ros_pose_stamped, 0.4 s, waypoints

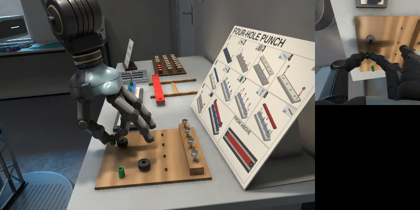R 613 -298 67, 11 0 -99, 99 0 11, 9, tips 0 -18 176, 30 97 175, 0 15 178, -30 95 176. Base. Camera 768 -801 360, -7 91 -40, 100 4 -8
pose: {position: {x: 0.6131, y: -0.2980, z: 0.0674}, orientation: {x: 0.705, y: 0.707, z: 0.040, w: 0.039}}
gripper: {position: 0.0089}
thumb: {thumb_x: 0.0000, thumb_y: -0.0176, thumb_z: 0.1757}
index: {index_x: 0.0303, index_y: 0.0967, index_z: 0.1751}
middle: {middle_x: 0.0000, middle_y: 0.0145, middle_z: 0.1780}
ring: {ring_x: -0.0303, ring_y: 0.0949, ring_z: 0.1760}
base: {forward: 0.0000, left: 0.0000, turn_left: 0.000}

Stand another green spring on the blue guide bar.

pose: {position: {x: 0.6137, y: -0.2709, z: 0.1183}, orientation: {x: 0.706, y: 0.706, z: 0.050, w: 0.027}}
gripper: {position: 0.0000}
thumb: {thumb_x: 0.0000, thumb_y: -0.0127, thumb_z: 0.1743}
index: {index_x: 0.0303, index_y: 0.0943, index_z: 0.1761}
middle: {middle_x: 0.0000, middle_y: 0.0061, middle_z: 0.1750}
ring: {ring_x: -0.0303, ring_y: 0.0948, ring_z: 0.1761}
